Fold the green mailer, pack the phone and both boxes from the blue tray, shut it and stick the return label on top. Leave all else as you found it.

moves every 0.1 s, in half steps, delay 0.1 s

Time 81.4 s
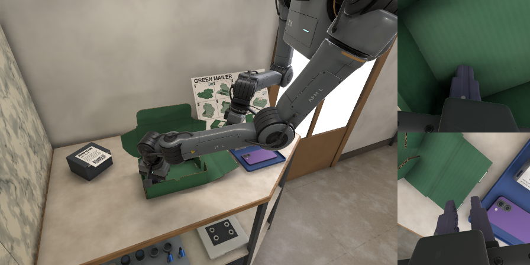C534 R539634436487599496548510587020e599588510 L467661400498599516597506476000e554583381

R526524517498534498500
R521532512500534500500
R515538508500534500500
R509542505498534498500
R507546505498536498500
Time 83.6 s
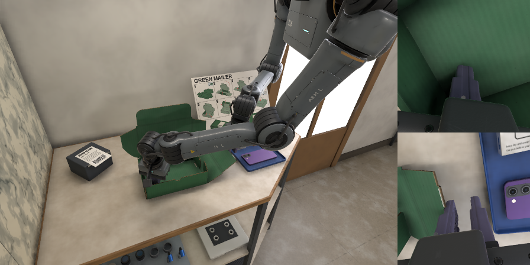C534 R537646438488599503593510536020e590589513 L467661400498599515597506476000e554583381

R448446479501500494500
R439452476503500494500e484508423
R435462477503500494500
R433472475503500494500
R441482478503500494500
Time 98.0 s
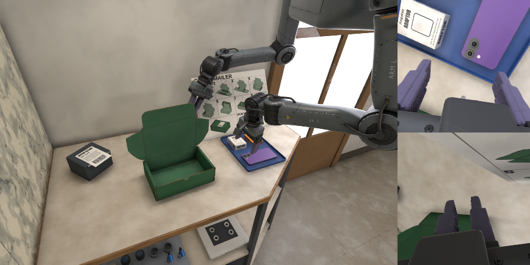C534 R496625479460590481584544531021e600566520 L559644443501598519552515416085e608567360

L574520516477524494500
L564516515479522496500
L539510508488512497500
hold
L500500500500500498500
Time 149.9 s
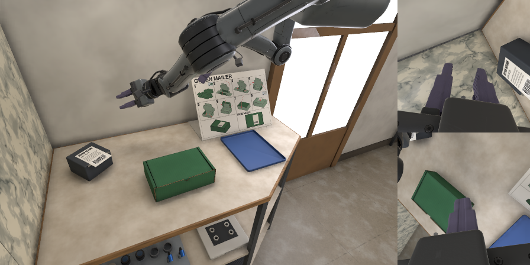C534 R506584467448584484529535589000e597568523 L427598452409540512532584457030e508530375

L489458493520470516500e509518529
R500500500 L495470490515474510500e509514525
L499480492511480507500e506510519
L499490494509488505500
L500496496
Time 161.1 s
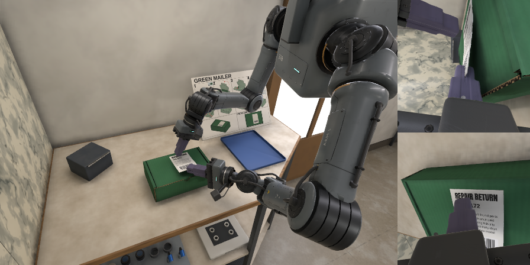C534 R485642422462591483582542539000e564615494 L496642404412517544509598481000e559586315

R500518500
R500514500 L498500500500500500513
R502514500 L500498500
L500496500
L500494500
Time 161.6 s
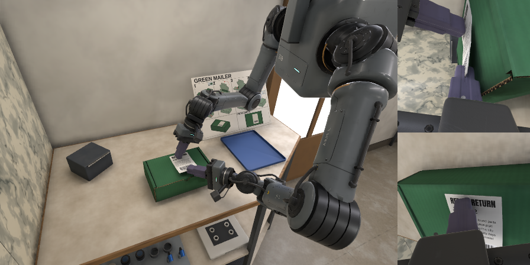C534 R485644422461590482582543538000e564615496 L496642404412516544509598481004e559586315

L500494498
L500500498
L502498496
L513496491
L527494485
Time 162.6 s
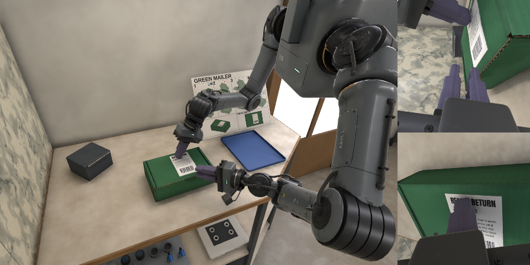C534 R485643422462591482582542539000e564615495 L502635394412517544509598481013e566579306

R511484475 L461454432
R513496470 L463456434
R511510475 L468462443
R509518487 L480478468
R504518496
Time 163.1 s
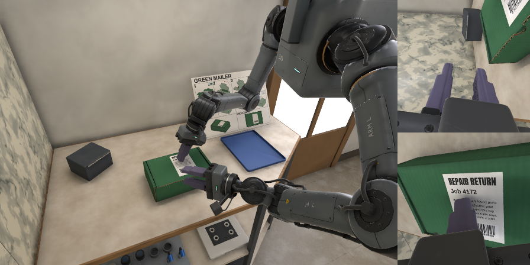C534 R488643416462591482582542539000e561614495 L493625378412517544509598481030e571564296

R500514502
R500512502
R500504502
R502492500
R507486489
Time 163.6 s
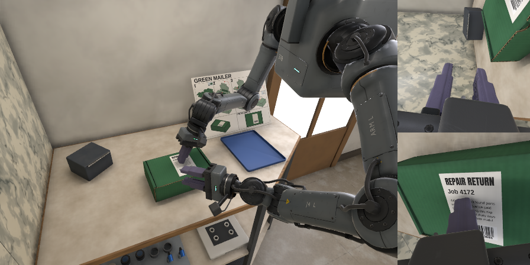C534 R488643416462591482582542539000e562614494 L493625379412517544509598481030e571564296

R510484477
R511496471
R513510472
R508516485
R502518496
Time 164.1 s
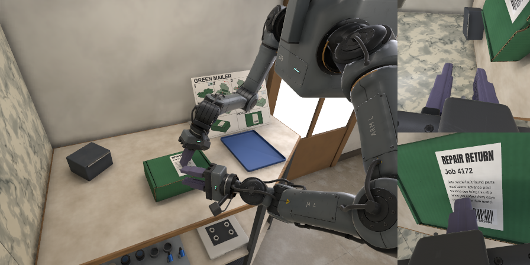C534 R491643409462591482582542539000e559613493 L493625379412517544509598481030e571564296

R500516500
hold
R500502500
R502492500
R507484487
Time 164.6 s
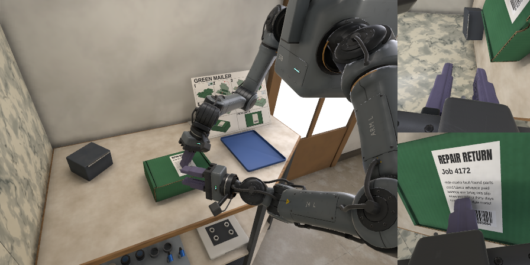C534 R491644409462591482582542539000e559613493 L493625379412517544509598481030e571564296

R512484477
R511496471
R511510473
R508516485
R504518496
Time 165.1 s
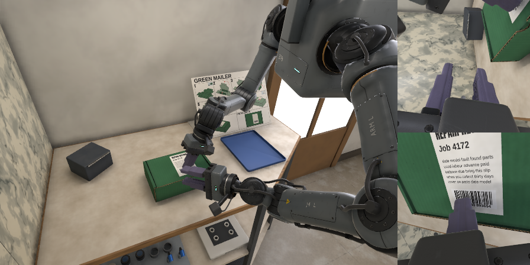C534 R494644403462591482582542539000e556612490 L493625379412517544509598481030e571564296

R500514500
R500512500
R500512500
R500512500
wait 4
L500498498
hold
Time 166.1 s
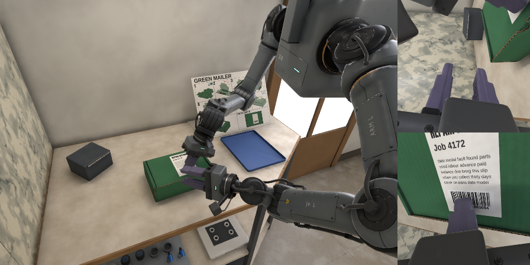C534 R494645403461590482582543539000e556612491 L493625379412517544509598481030e571564296

hold
hold
R500500500
R502488504500500498540
R511468525
R521454548e543514507 L500500500
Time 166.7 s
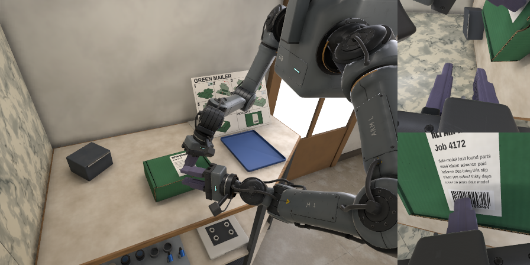C534 R494642404462591482582542539000e559613491 L493625378412517544509598481030e571563296

R527448563e559516506
R529442567e570516500
R530440569e574514494
R530442569e571508488
R527448563e561504485
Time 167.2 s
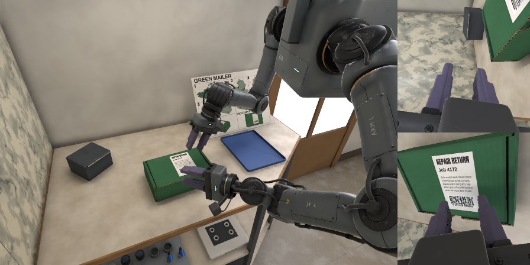C534 R502627422462591482582542539040e578617490 L493625378412517544509598481030e571563296

R522458552e547502485
R511476531e525500491
Re506500497
hold
L500500500
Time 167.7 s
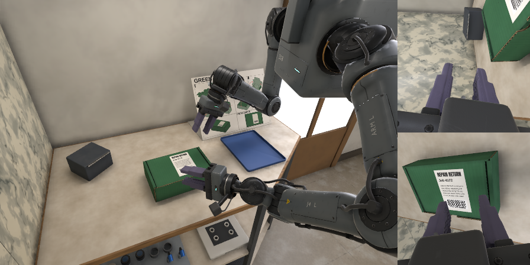C534 R506620431462591482582542538040e584617488 L493625379412517544509598481030e571563296

hold
hold
hold
hold
hold
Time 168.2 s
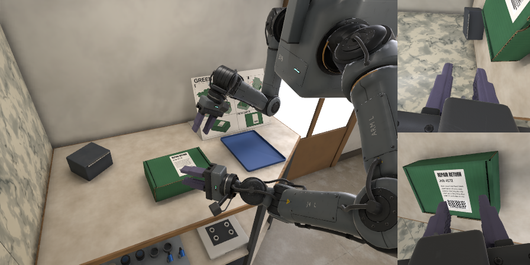C534 R506620431462591482582542539040e584617488 L493625379412517544509598481030e571563296

hold
hold
hold
hold
hold
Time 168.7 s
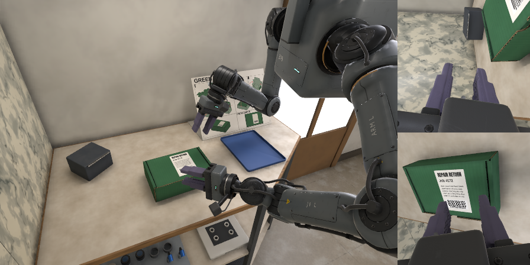C534 R506620431462591482582542539040e584617488 L493625379412517544509598481030e571563296

done
